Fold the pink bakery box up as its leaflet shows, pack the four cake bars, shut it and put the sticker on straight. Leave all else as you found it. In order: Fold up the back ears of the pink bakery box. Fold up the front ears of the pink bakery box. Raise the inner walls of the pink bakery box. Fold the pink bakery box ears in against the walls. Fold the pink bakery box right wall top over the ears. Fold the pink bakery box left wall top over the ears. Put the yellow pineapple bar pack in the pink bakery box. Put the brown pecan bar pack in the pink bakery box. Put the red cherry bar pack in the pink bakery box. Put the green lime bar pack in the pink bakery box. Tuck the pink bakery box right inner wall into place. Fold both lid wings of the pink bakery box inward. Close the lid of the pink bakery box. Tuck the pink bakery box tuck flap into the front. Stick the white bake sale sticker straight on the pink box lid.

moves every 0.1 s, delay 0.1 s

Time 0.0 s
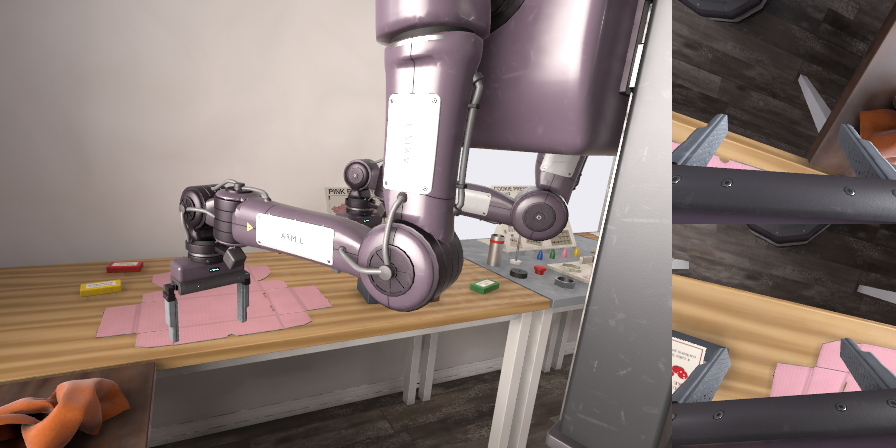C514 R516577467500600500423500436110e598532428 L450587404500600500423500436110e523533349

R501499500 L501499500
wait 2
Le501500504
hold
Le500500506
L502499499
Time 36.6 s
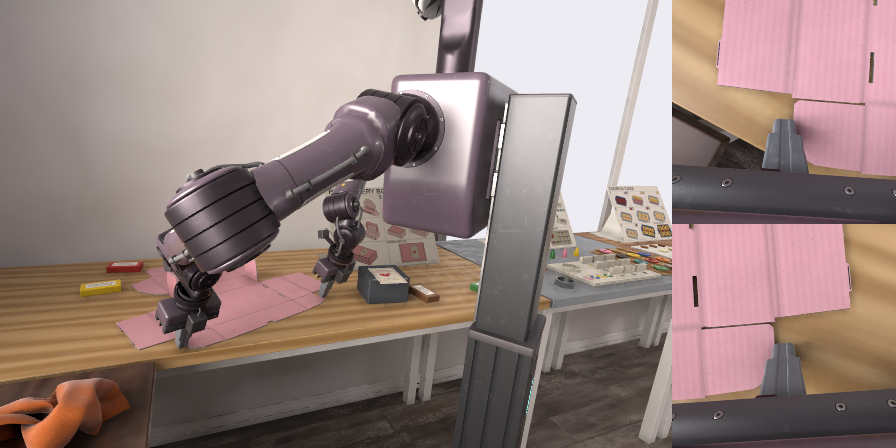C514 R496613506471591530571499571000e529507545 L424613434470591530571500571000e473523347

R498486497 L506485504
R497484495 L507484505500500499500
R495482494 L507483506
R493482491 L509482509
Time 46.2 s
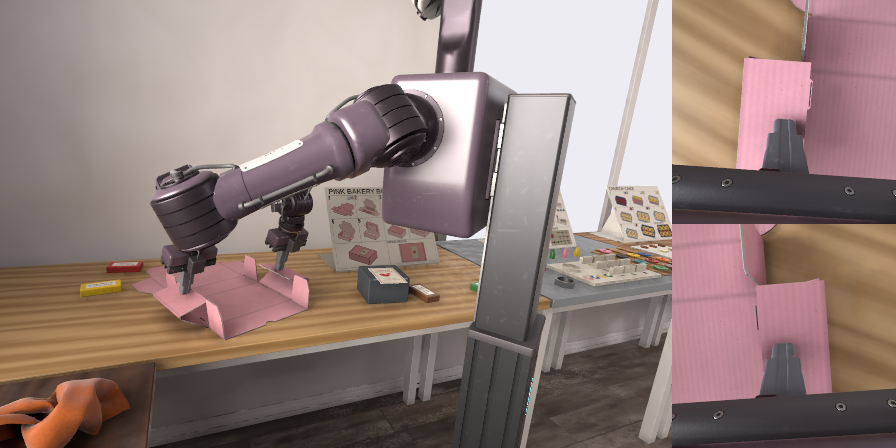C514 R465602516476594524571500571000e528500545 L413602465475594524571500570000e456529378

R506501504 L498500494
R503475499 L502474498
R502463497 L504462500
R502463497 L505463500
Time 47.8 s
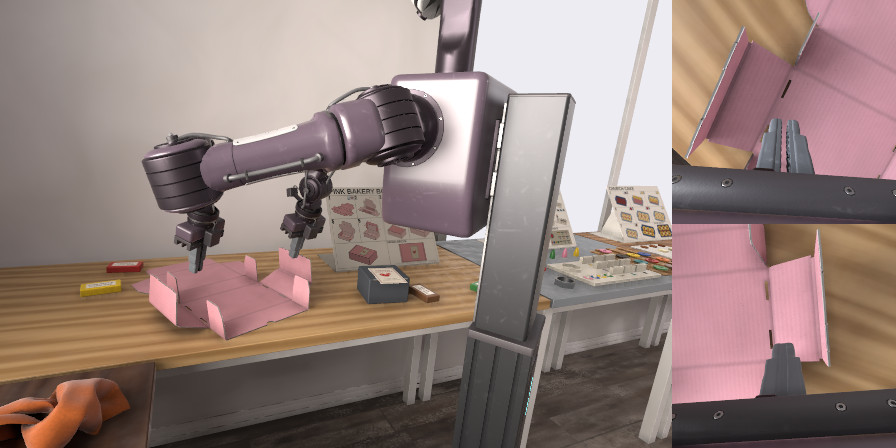C514 R478586502473592527571500571000e525485540 L423586472481597515529490595019e448516389

R528501468502500501500e481483468 L521503516500468490540e494486530
R527502468502500501500e482487466 L521507516500468490540e497489530
R525509470501500501500e482501468 L519517515499468491537e497490530
R522517472501500502500 L517527515498467493500e500494533
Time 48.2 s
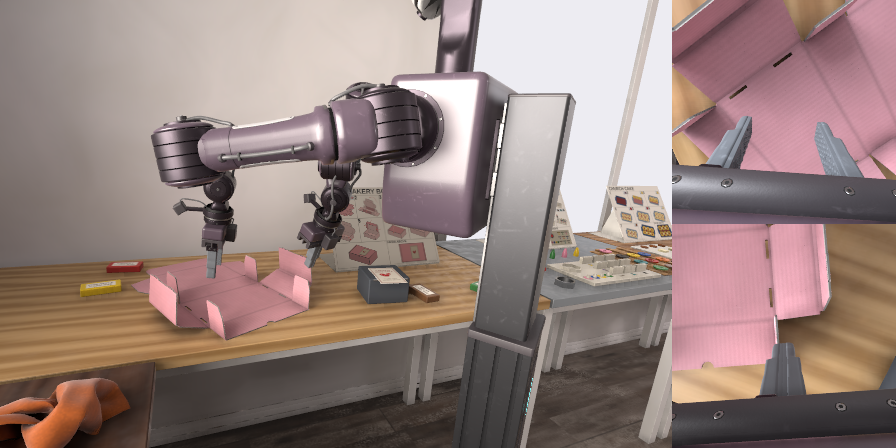C514 R489588488471591529571500571000e517480525 L431591478491599508478490597077e446510402

R514527480 L516535515497467493500e503499536
R506534489 L514539514497469493500e506507535
R501531494e494530494 L511534511498474495500
R500524497500500500500 L509525507498481497500
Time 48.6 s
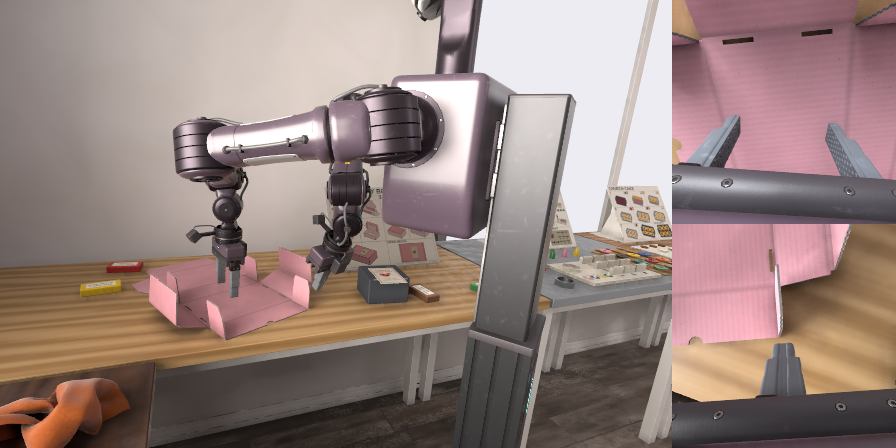C514 R493601481470591530571500571000e512492517 L437607484499600501436499577085e448513415

R501512498 L506512504499490499500
R502503499
hold
hold
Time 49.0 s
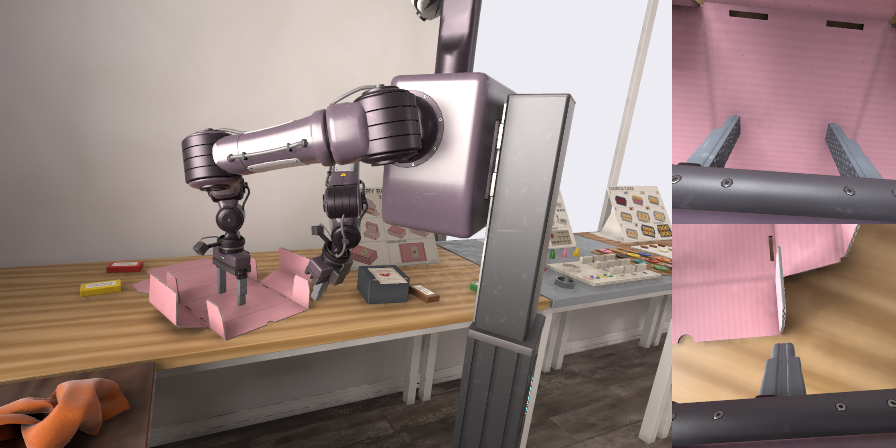C514 R493605481470591530571500571000e511495516 L438610485500600500429500571085e449515418

R498499502 L500506499
R495499504500501500500 L500514499
R495499504 L501515499
R496499504 L501512500
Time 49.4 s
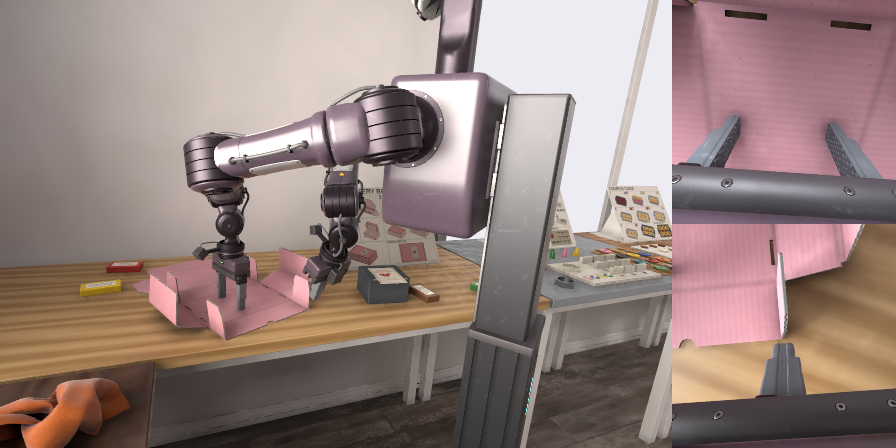C514 R491605482471591530571500570000e512494517 L437614485500600500430500571085e450517418

R497500505 L501511499
R496500506
R495495506
R494490506
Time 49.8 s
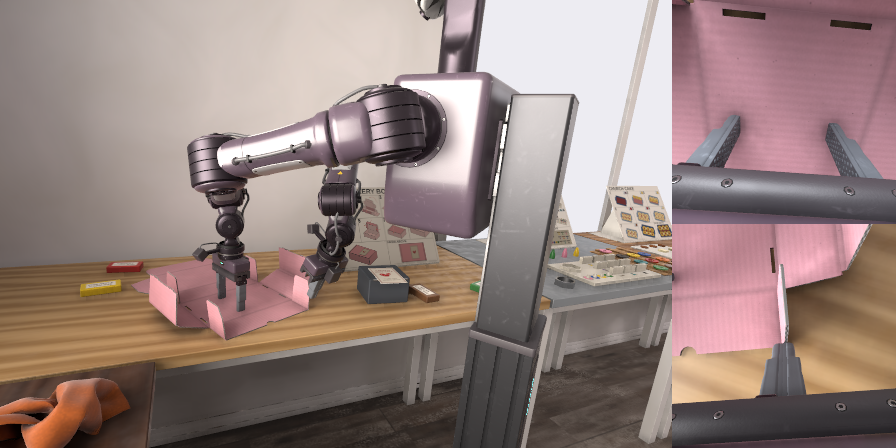C514 R489604484471591530571500570000e512493519 L437614485500600500430500571085e450517419

R492487509
R489487512
R486487516
R483488518
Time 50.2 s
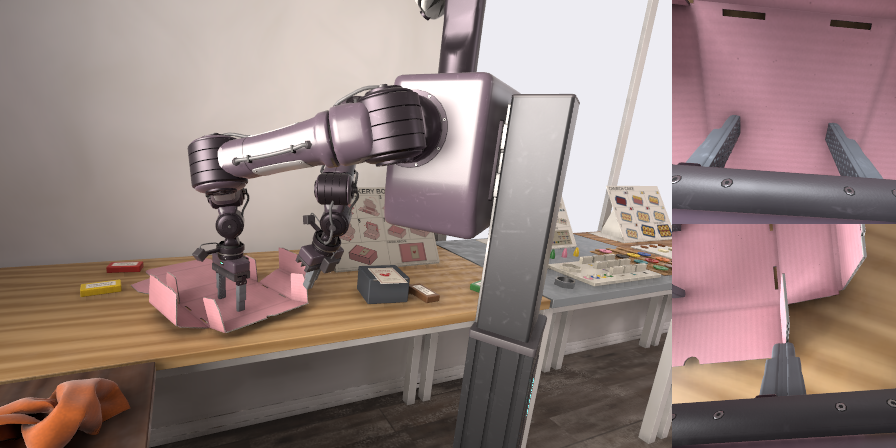C514 R485598488471591530571500570000e515489523 L437614485500600500429500571085e450517419

R482491520
R482495520
R481499521
R482503521e504498507
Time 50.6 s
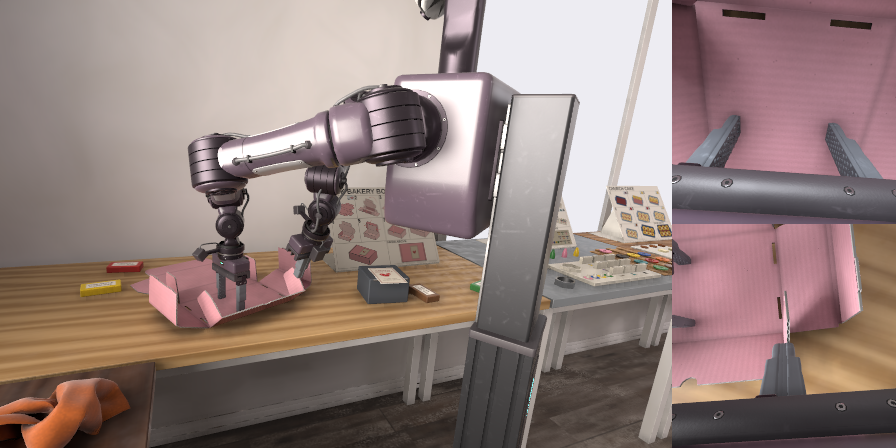C514 R478595495470591530571500570000e517485528 L437614485500600500429500571085e450517419

R484505519e503499505
R485507518
R487509516
R491509512
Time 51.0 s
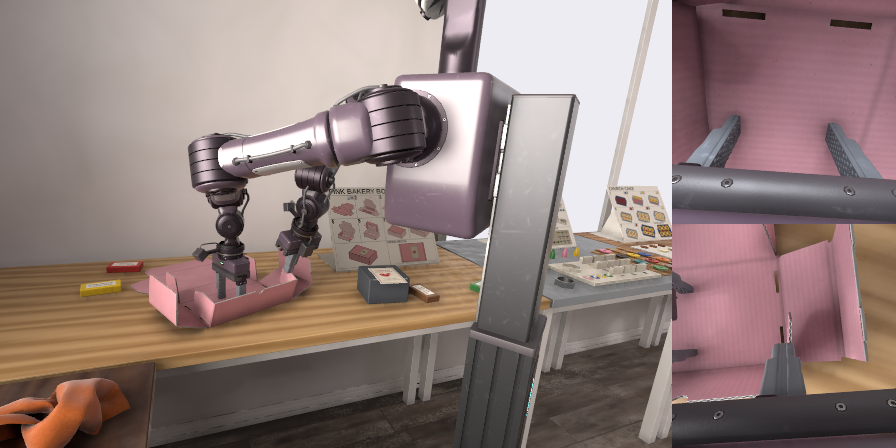C514 R470595502470590530572500570000e519485530 L437614485500600500429500571085e450517419

R495509508
R498506504
R507492495
R512478490498500498500
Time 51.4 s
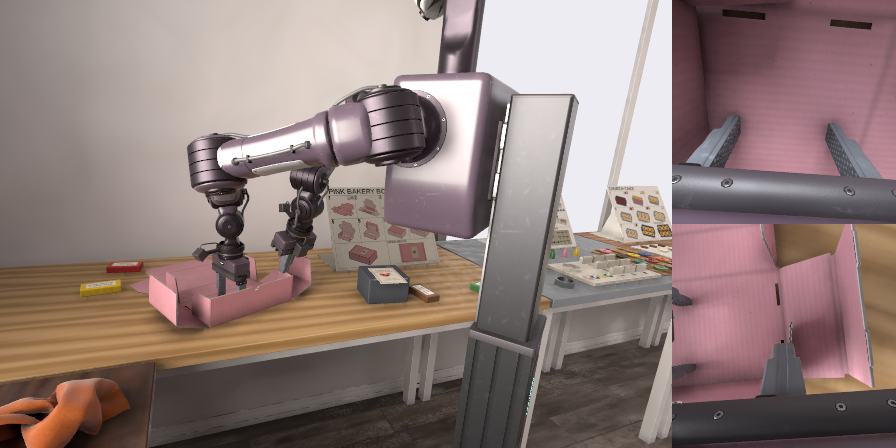C514 R470595503471591530571500570000e519485531 L437614485500600500429500571085e450517419

R496475505498500498500
R479482522498500498500
R469491532498500498500e506494507
R466497535
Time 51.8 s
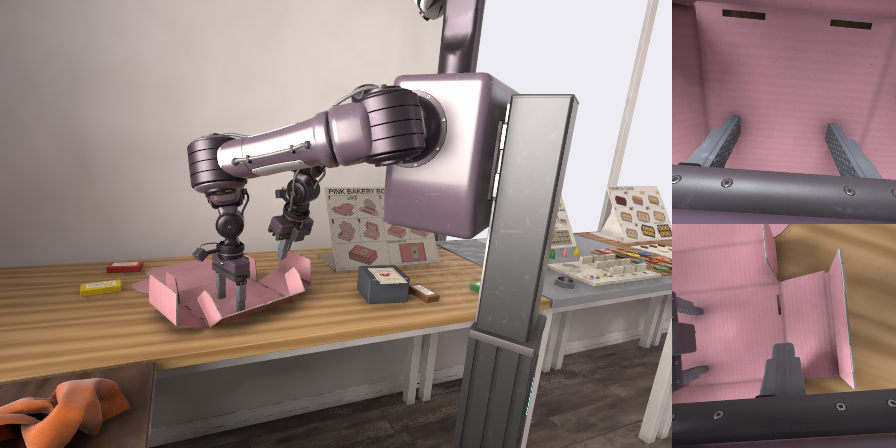C514 R463587510473592527572500570000e523480535 L437614485500600500429500571085e450517419

R466499535
R467501535501500501500e499513503
R466502535e497519502
R467502535501500501500e495518498
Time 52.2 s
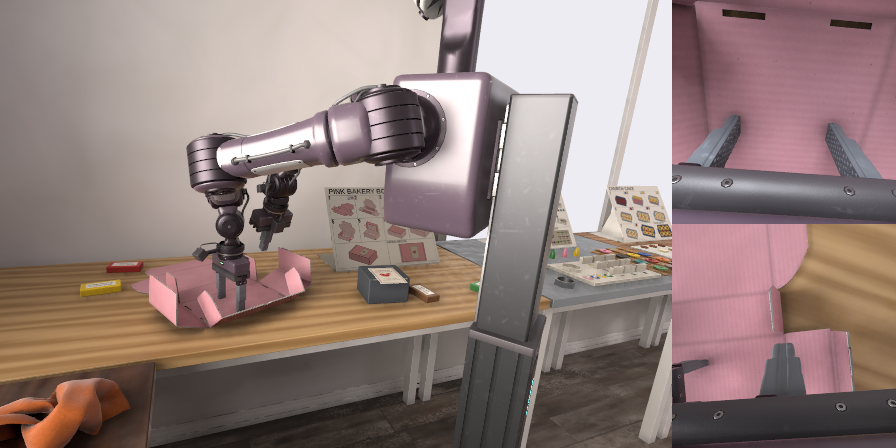C514 R447587526473592528571500570000e522485536 L437614485500600500429500571085e450517419

R467505534e493523495
R469511532501500501500e491527491
R477525525e492534490 Le502504502
R486537514e494538487
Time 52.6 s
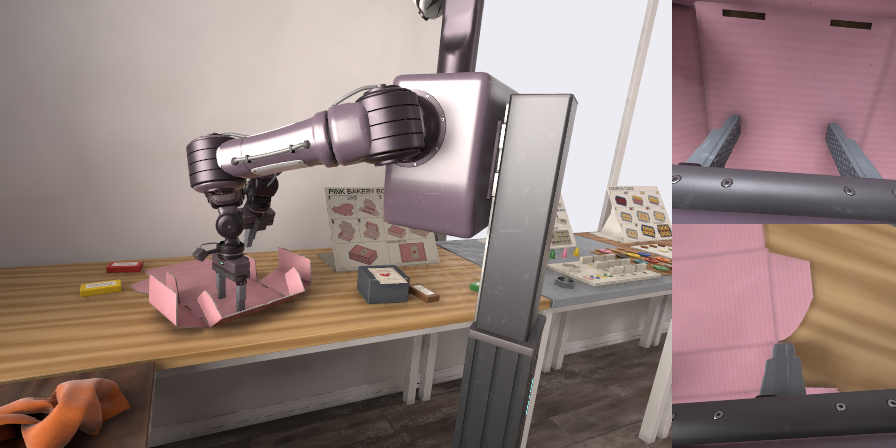C514 R434593539472592529571499570000e519496532 L437614485500600500429500571085e450517419

R494537507500500501500
R498528503
R500515500
hold
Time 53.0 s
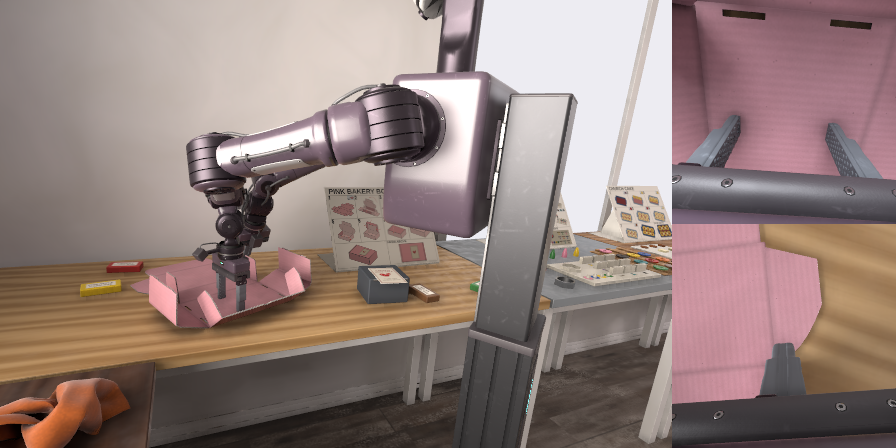C514 R432605541472592529571500570000e517506528 L437614485500600500429500571085e450517419

hold
R500501496500499500500
R500501492
R502501493
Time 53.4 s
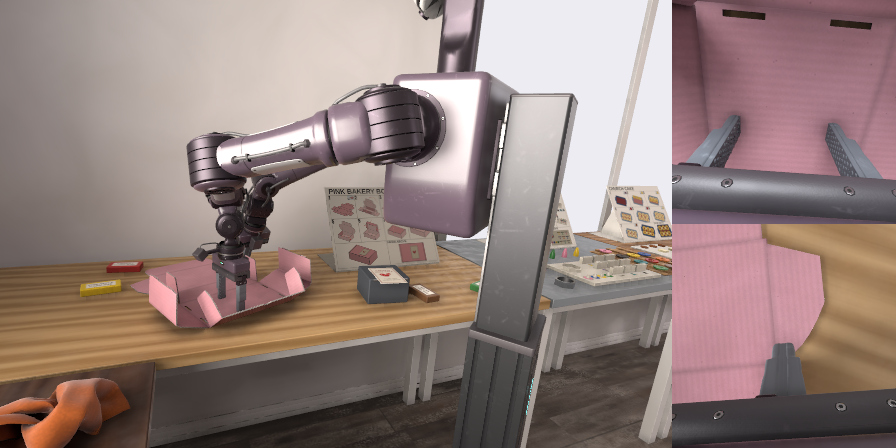C514 R432605540472591529571500571000e517506528 L437614485500600500429500571085e450517419

R503499495
R506495494
R508490492
R510487490499500499500
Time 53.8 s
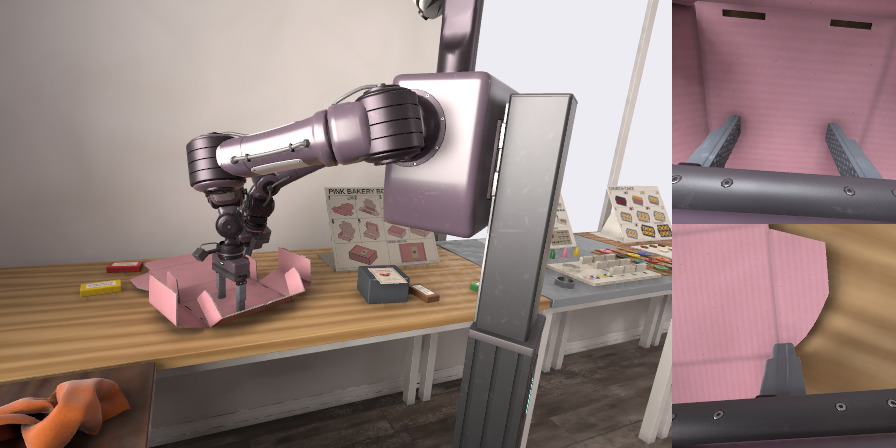C514 R434603538471591529571500570000e518503530 L437614485500600500429500571085e450517419

R512486488497500497500
R513486486496500496500
R515487484496499496500
R519492481
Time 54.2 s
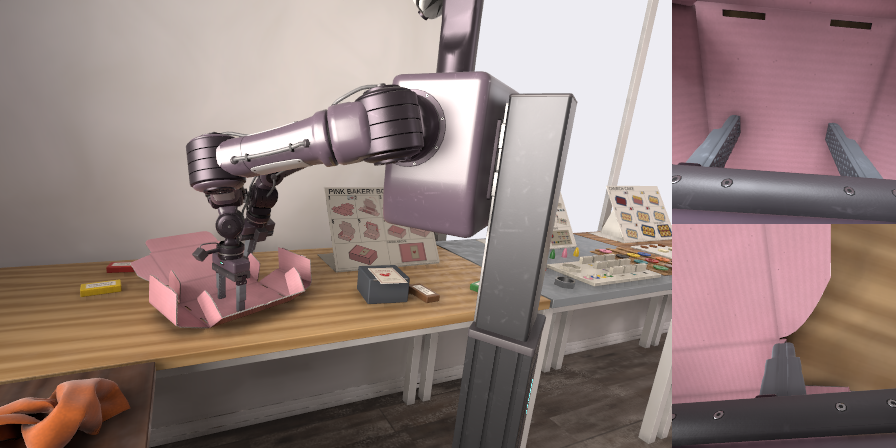C514 R438596533474593526571500571000e520498534 L437614485500600500429500571085e450516419

R520495480
R521499480501500500500
R520502480503500503500
R520506481505500505500
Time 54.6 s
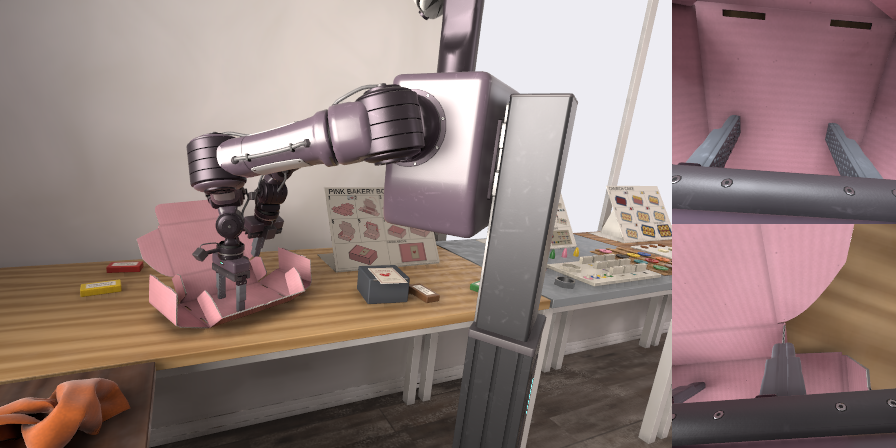C514 R446593525471592528571500571000e523495538 L437614485500600500429500571085e450517419

R519509482507500505500
R516511485507500505500
R513512487505500505500
R510512491503500503500
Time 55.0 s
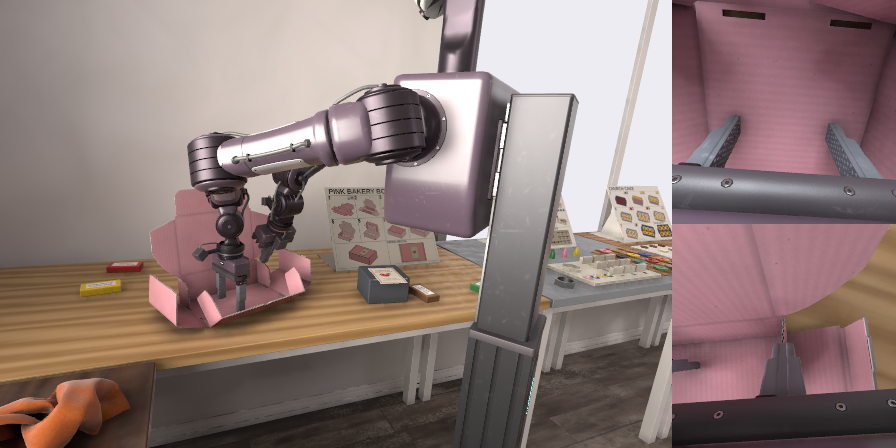C514 R453596518463585537571500571000e522496537 L437614485500600500429500571085e450517419

R507510494 L502508498500500499481
R506509496 L502491494
L502471490500500500500
L500455490e490471485
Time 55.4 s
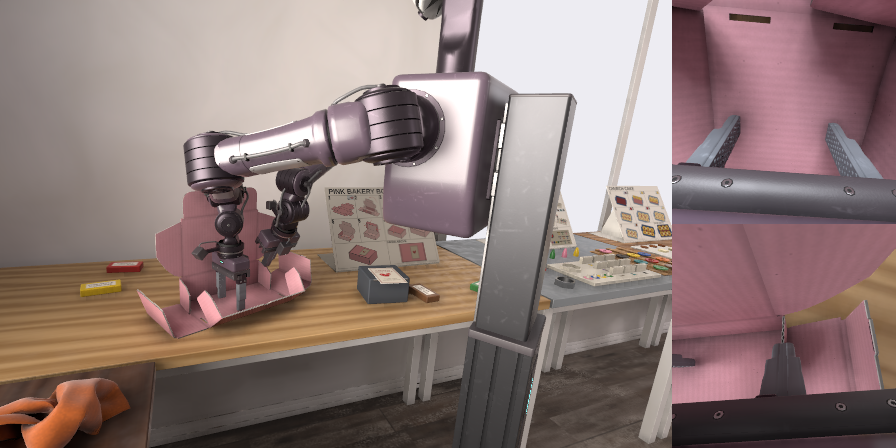C514 R454597517461584538571500570000e522497537 L437609484500600500429500571077e448514415

R505508497 L501453487e491461489
L499458481e494458483
Re499504498 L496464473e496459478
L493474464e498466471
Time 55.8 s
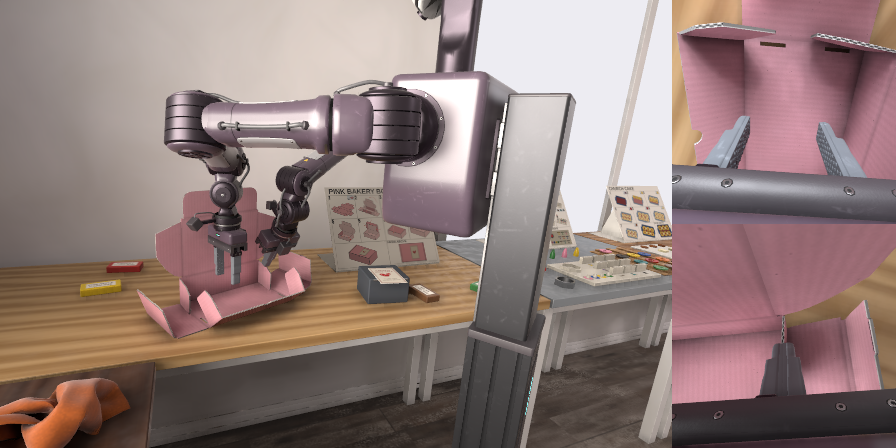C514 R454597517461584539571500570000e522497537 L436590475500600501429499571066e445496406

L492485459e500480465
L492498457e502492465
L493509460
L497517474
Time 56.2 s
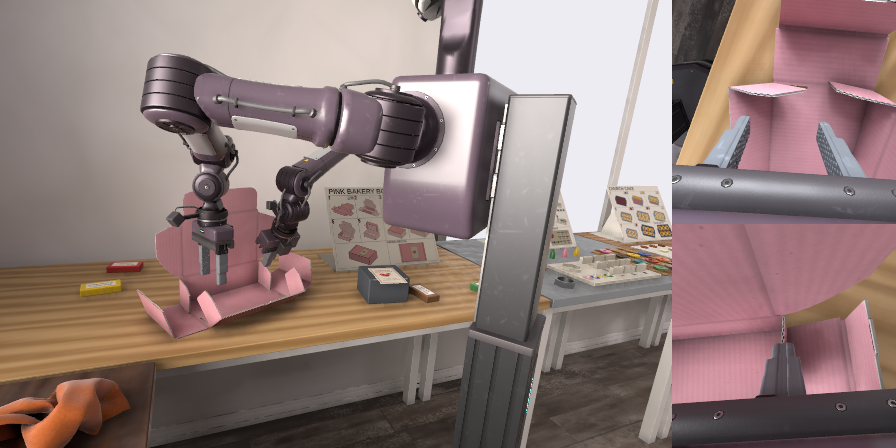C514 R454597517461584539571500570000e522497537 L433588457500600501429500571066e446491389

L501521488
L502513497
L501504500
hold
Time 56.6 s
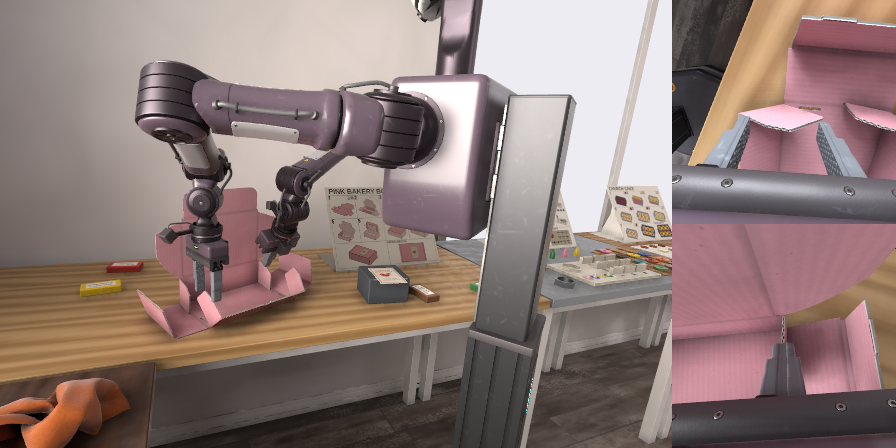C514 R454597517461584539571500570000e522497537 L433594453500600500429500571066e446494388

hold
L501499500
hold
L499501503500499500500
L496504508
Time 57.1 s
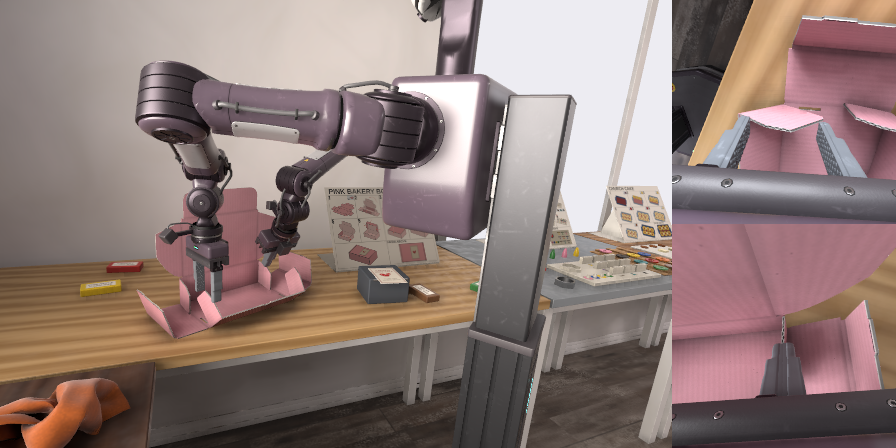C514 R454597517461584539571500570000e522497537 L433595454500600500429500570066e446494388

L491503513
L487499516
L485499518
L484502518
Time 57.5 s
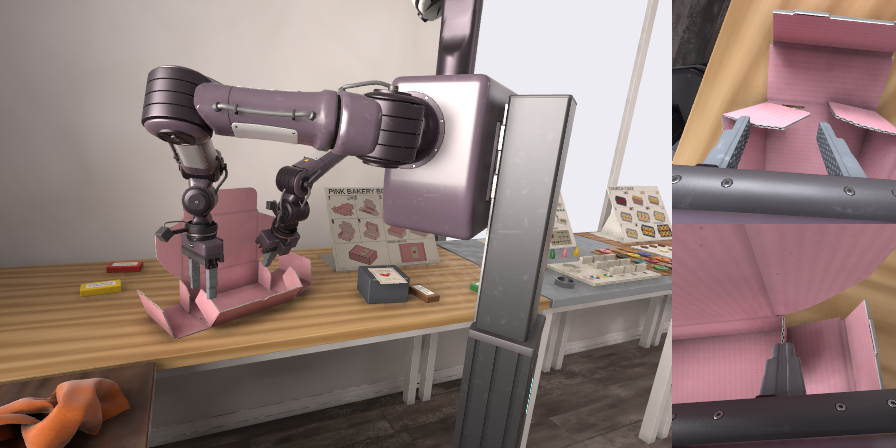C514 R454597517461584539571500570000e522497537 L427595460501600500429501570066e445494396

L484504516
L486507515
L489509512
L493512508
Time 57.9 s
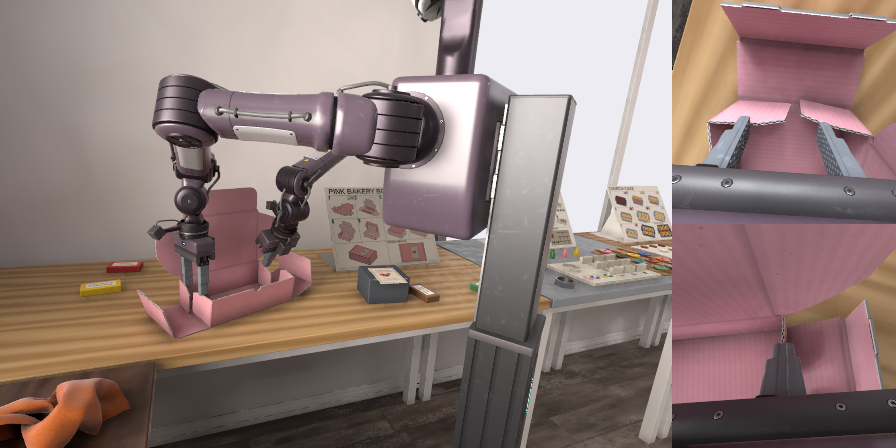C514 R454597517461584539571500570000e522497537 L421597467501600500429501570066e445496404

R506497499497499498540 L497512504
R508478502495499497540 L500510500
R510466510491499501540
R518473513483498506540
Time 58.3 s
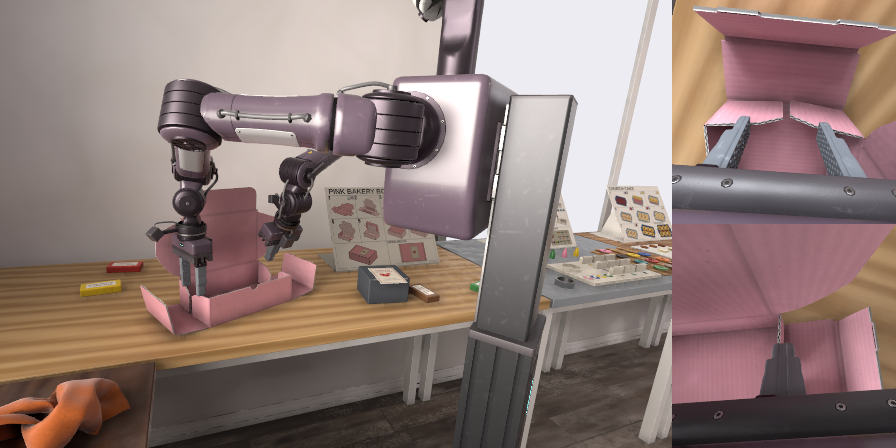C514 R457589518461587532570505571000e528492544 L419598468501600500429500570066e445497406

R523483514477498510540
R525490513475498512540
R522493511478498511540e573508534
R517495508482498509540e557507520
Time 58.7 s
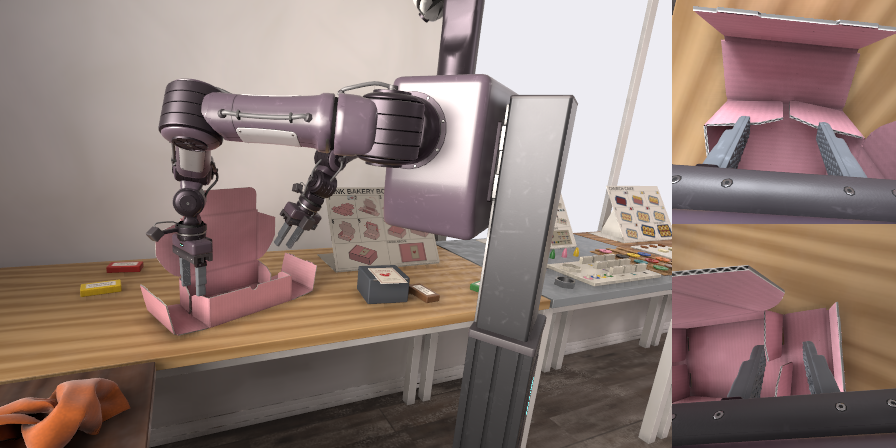C514 R468583524447585500564540565051e559492564 L419598468500600500429500570066e445497406

R510497504488498506540e536506510
R504499501495499502540e514506504
R500500500499500501530e502503501
R499501500
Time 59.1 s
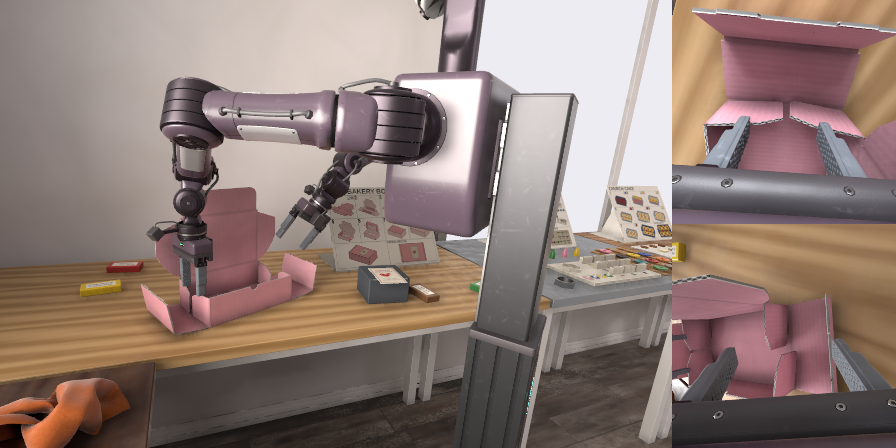C514 R470582525443581491561550562109e569494567 L420598468500600500429500570066e445497406

hold
R499500500
R500506500497499501500
R500513499493498502500
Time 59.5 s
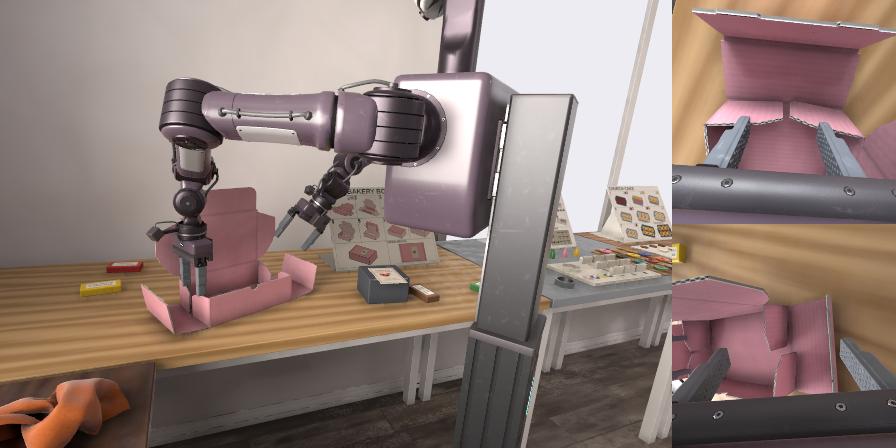C514 R470583525442581489560552561110e570495567 L419598468500600500429500570066e445497406

R501519499491497503500
R500523499489497504500
R500527497488497505500
R500530496489497505500
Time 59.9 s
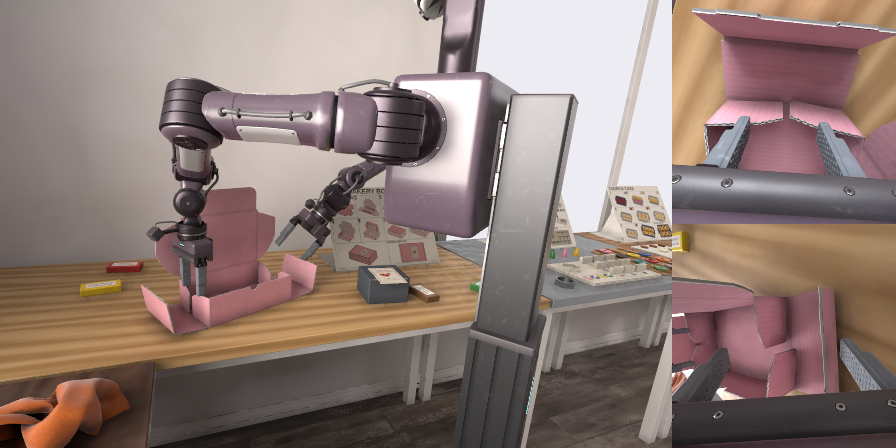C514 R470593524439574473554564554110e573503568 L419598468500600500429500570066e445497406

R499527495493498504500
R497521494496499502500
R494512493498499501500
R490503492
